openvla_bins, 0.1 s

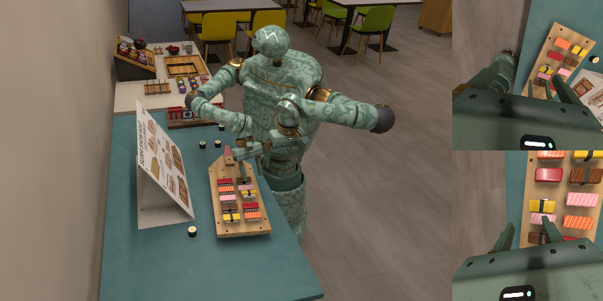R 104 97 1312, 23 95 19, -91 28 -32, 57. L 200 35 1168, -1 82 58, -97 14 -21, 110. Base. Camera 1713, 1 -82 -57

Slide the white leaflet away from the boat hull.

124 115 144 130 118 117 125 128 128 128 128 128 128 255 128 128 128
